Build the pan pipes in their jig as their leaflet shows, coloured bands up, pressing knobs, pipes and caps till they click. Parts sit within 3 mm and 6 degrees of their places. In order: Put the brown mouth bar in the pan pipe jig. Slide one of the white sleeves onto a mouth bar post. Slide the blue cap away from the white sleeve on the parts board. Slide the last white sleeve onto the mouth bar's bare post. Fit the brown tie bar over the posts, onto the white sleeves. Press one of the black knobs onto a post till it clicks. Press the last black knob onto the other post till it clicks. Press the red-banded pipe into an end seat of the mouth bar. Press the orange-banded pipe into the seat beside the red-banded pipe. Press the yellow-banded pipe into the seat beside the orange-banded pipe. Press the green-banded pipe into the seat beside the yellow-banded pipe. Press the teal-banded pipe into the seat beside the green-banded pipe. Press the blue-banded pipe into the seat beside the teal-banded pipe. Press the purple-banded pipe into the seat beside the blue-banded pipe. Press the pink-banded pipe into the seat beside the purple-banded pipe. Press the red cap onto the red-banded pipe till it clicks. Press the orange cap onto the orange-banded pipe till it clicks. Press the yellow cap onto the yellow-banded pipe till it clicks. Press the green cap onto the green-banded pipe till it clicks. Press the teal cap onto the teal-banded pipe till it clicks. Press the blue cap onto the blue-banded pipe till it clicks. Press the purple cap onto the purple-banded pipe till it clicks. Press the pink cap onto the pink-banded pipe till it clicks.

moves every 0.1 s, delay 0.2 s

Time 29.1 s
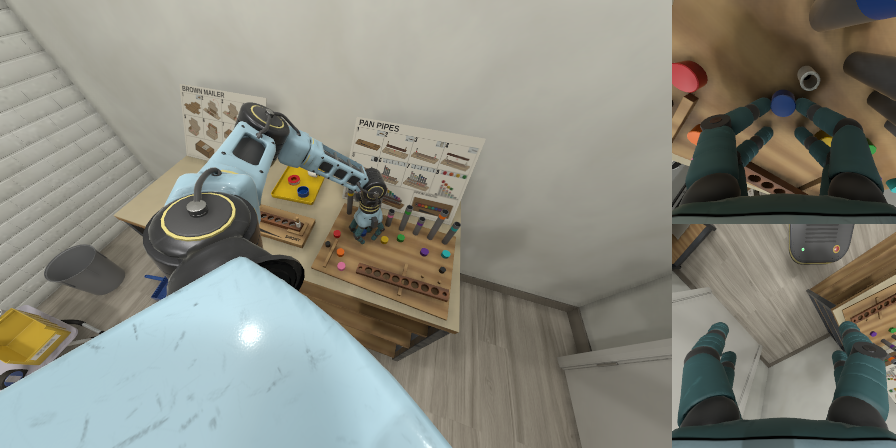C553 R601565226500600500439500579112t519434631i519566631m481566631r481434631e583513151 L525660358502600494594500535023t519519631i519479631m481480631r481520631e462561347 E552553

Lt500492497i500514495m500512495r500489495
L499498499t500491497i500515495m500512495r500489495
L499496499t500490497i500515495m500509497r500491497
L499491497
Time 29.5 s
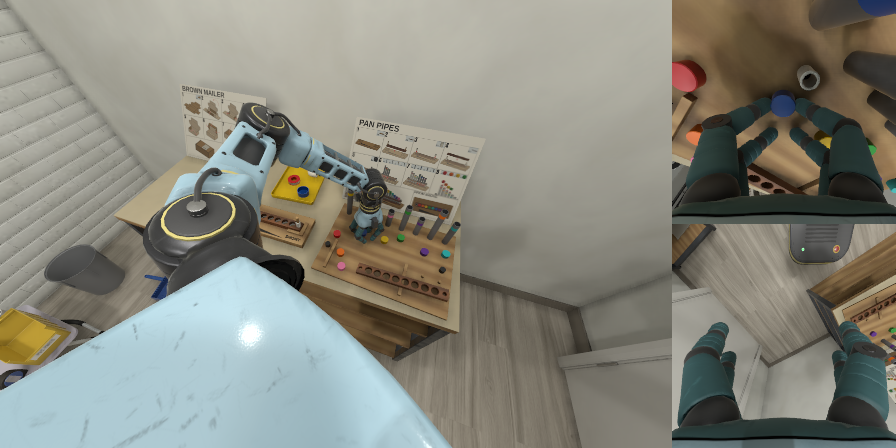C553 R601565226500600500439500579112t519434631i519566631m481566631r481434631e583513151 L525660358502600494594500535020t519517631i519481631m481490628r481510628e462561347 E552553

L499487492
L497490480i500515495
L495495469
L495502468
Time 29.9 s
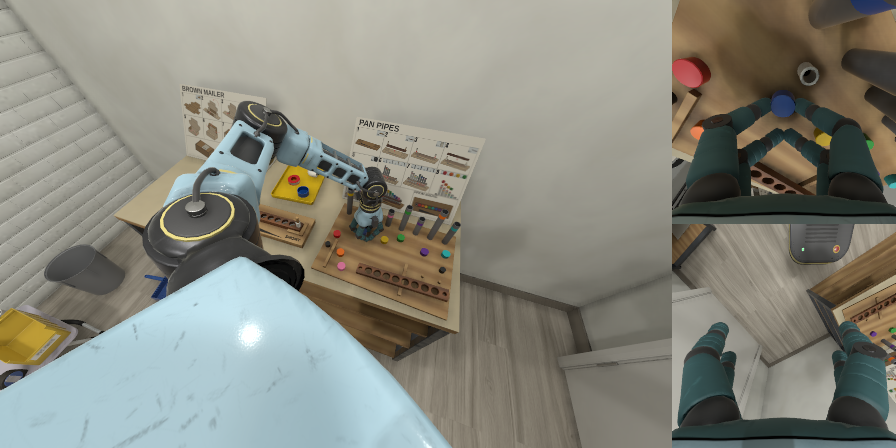C553 R601565226500600500439500579112t519434631i519566631m481566631r481434631e583513151 L525657357503600494594500535020t519517631i519481631m481493627r481507627e460560347 E552553

L496506474
L497508485
L499508493
L499506497
